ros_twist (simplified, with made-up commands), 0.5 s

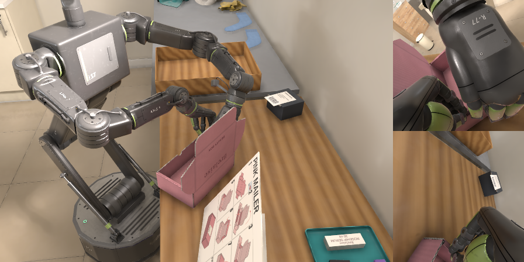R 481 107 864, 33 -11 -94, 7 99 -10, 0, tips 10 31 122, 20 37 120, 4 49 124, -13 51 121, -28 53 109. L 556 98 878, 3 6 -100, 10 99 6, 0, tips 15 -43 124, 21 -52 126, 4 -51 125, -12 -51 122, -28 -53 109. Base. Camera 1003 -679 1639, -45 64 -62, 83 56 -3

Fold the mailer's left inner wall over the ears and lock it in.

right_twist: {linear: {x: 0.000, y: 0.000, z: 0.000}, angular: {x: 0.00, y: 0.00, z: 0.00}}
right_gripper: {position: 0.001}
right_thumb: {thumb_x: 0.000, thumb_y: 0.000, thumb_z: 0.000}
right_index: {index_x: 0.000, index_y: 0.000, index_z: 0.000}
right_middle: {middle_x: 0.000, middle_y: 0.000, middle_z: 0.000}
right_ring: {ring_x: 0.000, ring_y: 0.000, ring_z: 0.000}
right_little: {little_x: 0.000, little_y: 0.000, little_z: 0.000}
left_twist: {linear: {x: 0.001, y: -0.004, z: -0.019}, angular: {x: 0.00, y: 0.00, z: 0.00}}
left_gripper: {position: 0.000}
left_thumb: {thumb_x: -0.001, thumb_y: 0.012, thumb_z: 0.005}
left_index: {index_x: 0.001, index_y: -0.006, index_z: 0.002}
left_middle: {middle_x: 0.001, middle_y: -0.003, middle_z: 0.000}
left_ring: {ring_x: 0.000, ring_y: 0.000, ring_z: 0.000}
left_little: {little_x: 0.000, little_y: 0.000, little_z: 0.000}
cmd_vel: {linear: {x: 0.000, y: 0.000}, angular: {z: 0.000}}
